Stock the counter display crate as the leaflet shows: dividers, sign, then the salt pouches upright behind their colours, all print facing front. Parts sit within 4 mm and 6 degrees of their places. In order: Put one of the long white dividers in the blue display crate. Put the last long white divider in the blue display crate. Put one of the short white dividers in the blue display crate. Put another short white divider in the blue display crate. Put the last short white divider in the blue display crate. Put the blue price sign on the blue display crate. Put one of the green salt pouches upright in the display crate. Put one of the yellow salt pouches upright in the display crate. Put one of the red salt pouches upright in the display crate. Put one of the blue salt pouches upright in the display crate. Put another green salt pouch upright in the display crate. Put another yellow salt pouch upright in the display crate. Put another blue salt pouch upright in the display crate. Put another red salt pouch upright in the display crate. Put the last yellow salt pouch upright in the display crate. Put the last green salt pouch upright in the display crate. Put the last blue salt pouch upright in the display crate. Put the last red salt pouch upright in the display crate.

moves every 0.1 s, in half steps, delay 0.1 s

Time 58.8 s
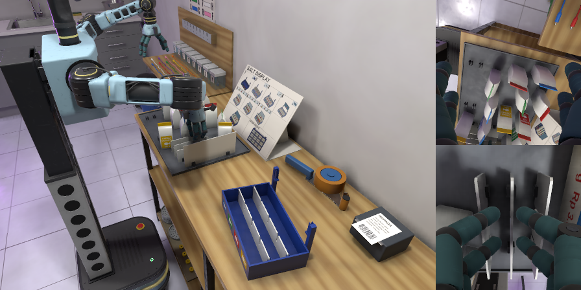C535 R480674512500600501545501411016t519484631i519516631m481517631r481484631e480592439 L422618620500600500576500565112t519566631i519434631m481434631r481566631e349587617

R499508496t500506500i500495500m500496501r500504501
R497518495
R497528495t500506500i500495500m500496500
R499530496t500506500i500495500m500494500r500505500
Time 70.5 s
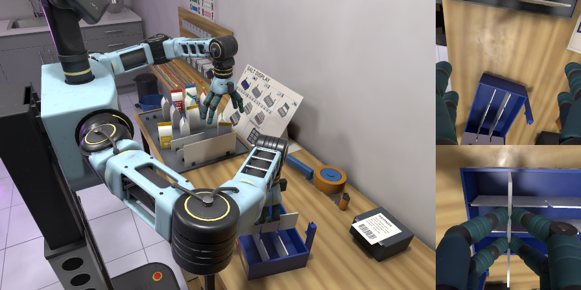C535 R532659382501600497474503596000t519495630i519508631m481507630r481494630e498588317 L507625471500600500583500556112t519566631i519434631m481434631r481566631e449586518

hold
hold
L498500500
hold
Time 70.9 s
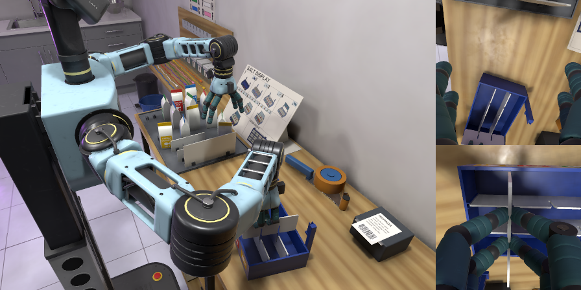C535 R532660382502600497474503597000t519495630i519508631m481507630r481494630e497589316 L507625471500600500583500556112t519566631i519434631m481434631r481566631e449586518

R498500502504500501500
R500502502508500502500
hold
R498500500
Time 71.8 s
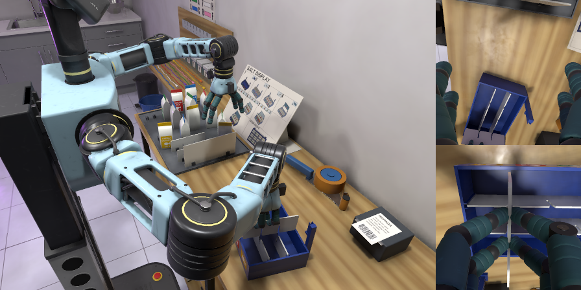C535 R533660382501600501474500597000t519495630i519508631m481507630r481494630e496589315 L507625470500600500583500556112t519566631i519434631m481434631r481566631e449586517

R500518500
R504510501
R504504503
R500504502
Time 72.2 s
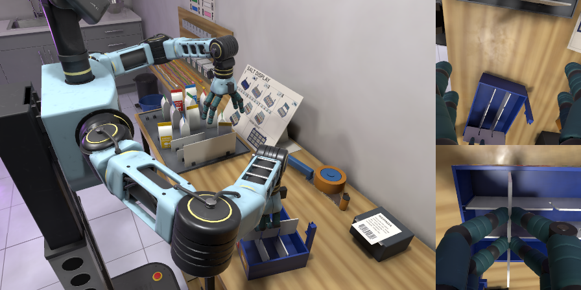C535 R534663382499600499474500597000t519495630i519508631m481507630r481494630e498589317 L508625470500600500583500556112t519566631i519434631m481434631r481566631e449586517

R496508501501500496500t501521488i500463470
R494512499502500492500
R490516498502500488500
R490516498502500488500
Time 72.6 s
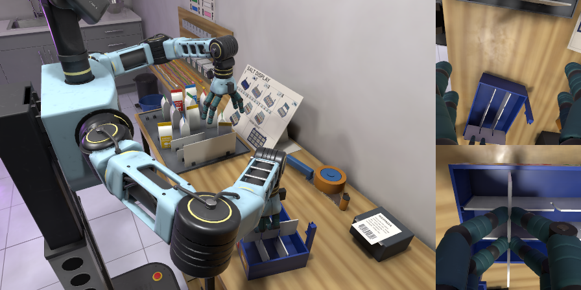C535 R533666382503600500474501597000t519495631i519507630m481507630r481494630e497590316 L507625470500600500583500556112t519566631i519434631m481434631r481566631e449586517

R492510500
R494504501
hold
hold
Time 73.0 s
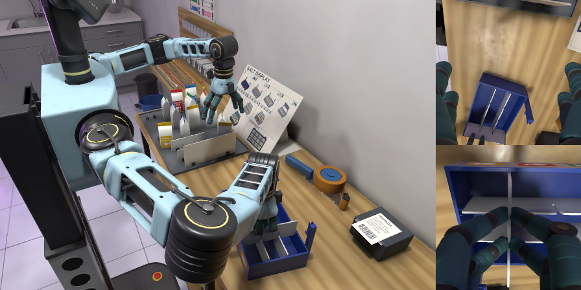C535 R532667382506600501474501597000t519495631i519507630m481507630r481494630e496590315 L507625470500600500583500556112t519566631i519434631m481434631r481566631e449586517

hold
R498506502
R496518501500500498500
R496534501
R496544501501500496500
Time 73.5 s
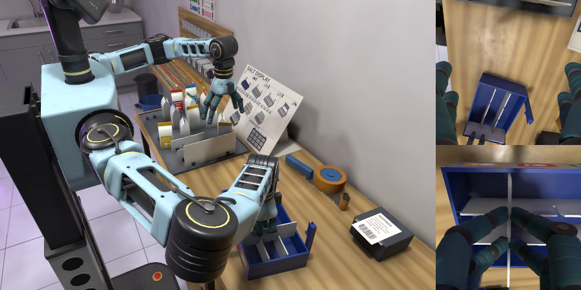C535 R532669382506600501474501597000t519495631i519507630m481507630r481494630e497591315 L507625470500600500583500556112t519566631i519434631m481434631r481566631e449586517

R496548501
R496544501
R496532499500500498500
R498520502
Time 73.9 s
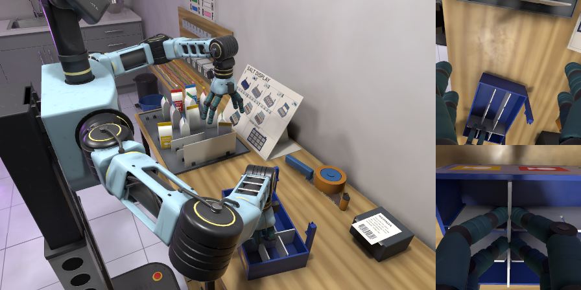C535 R532678382507600501474501597000t519495631i519507630m481507630r481494630e498593317 L508625470500600500583500556112t519566631i519434631m481434631r481566631e449586517

hold
hold
hold
hold
R498502500t500511495i500479488m500480489r500518491 L490500518
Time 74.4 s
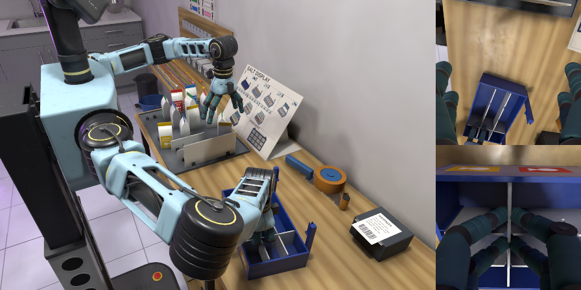C535 R532679382508600501474501597000t519495631i519507630m481507630r481494630e499593318 L507625470500600500583500556112t519566631i519434631m481434631r481566631e449586517

R496498501t499500500i500500501m500500501r500499500 L480498541
Rt500498500i500502500m500502500r500498500 L462498576
R498496502t500496500i500504500m500504500r500496500 L451498600
R498490502t500491499i500508499m500508499r500492499 L452500596
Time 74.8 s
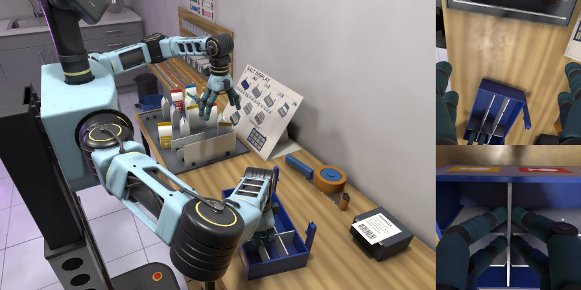C535 R532678382508600501474501597001t519493631i519510631m481509631r481492631e498593317 L504625479500600500583500556112t519566631i519434631m481434631r481566631e444586522

R496478501500498498500t500490500i500509500m500509500r500491500 L460498576
R493456505502492498500t500493500i500505500m500506500r500494500 L475498542
R491442513502480500500m500502500
R482440529502454502500i500499500
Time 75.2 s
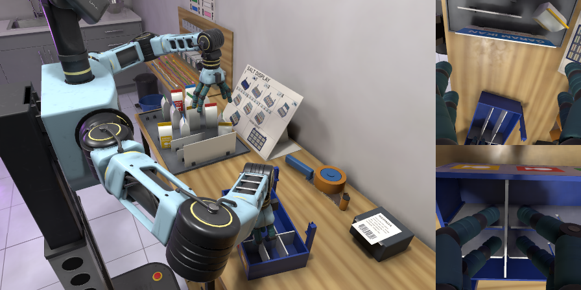C535 R531674383508600502471500596017t519483631i519517631m481517631r481484631e497592316 L497625491500600499583500556112t519566631i519434631m481434631r481566631e434587530

R474450548501428504500t500501500e519484516
R465464564501404504500e531482529
R460472576501390504500e538482542
R456478579501382506500e545484552
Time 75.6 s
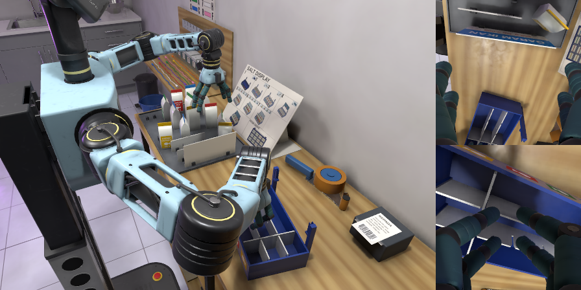C535 R526665393503600506427498568016t519484631i519516631m481516631r481484631e500589319 L498625491500600500583500556112t519566631i519434631m481434631r481566631e434586530

R455480581501380506500e549486561
R455480581499382506500e551484571
R455480581499382506500e550484577
R455482581497382505500e548486585
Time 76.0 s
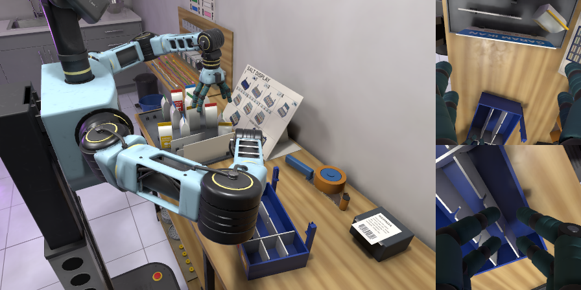C535 R518662407496600505400495502015t519484631i519516631m481516631r481484631e509586331 L497625491500600500583500556112t519566631i519434631m481434631r481566631e434587530

R455480581497380505500e544486595
R455480583495380505500
R455480581495382505500
R453480582493382503500
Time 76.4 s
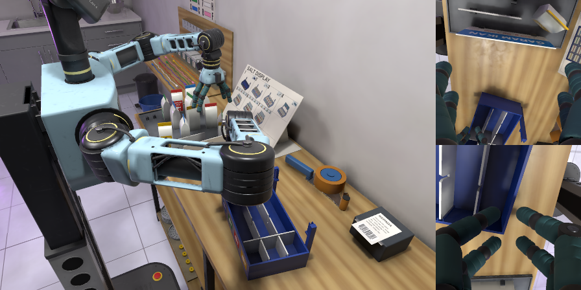C535 R511658421491600496424491435015t519484631i519516631m481516631r481484631e516584349 L497625491500600500583500556112t519566631i519434631m481434631r481566631e434587530

R453482580494382501500
R453480582494380499500
R453480580496382499500e500488610
R454480576496386497500e491484604
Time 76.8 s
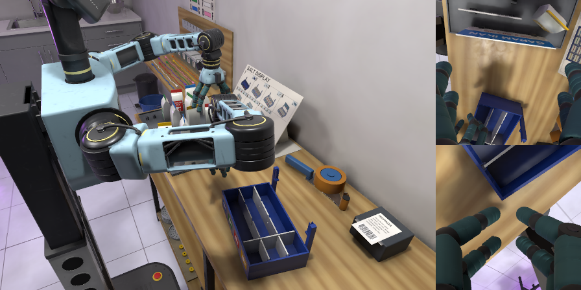C535 R504656433496599488477487403015t519484631i519516631m481516631r481484631e518583364 L497625491500600500583500556112t519566631i519434631m481434631r481566631e434587530

R457482571496394497500
R465486554498416498500
R476490538498442498500
R486496518500468498500
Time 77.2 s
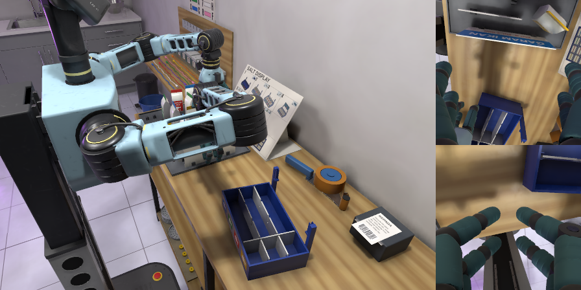C535 R496653446506599486539484409015t519484631i519516631m481516631r481484631e516580382 L497625491500600500583500556112t519566631i519434631m481434631r481566631e434587530

hold
hold
hold
hold
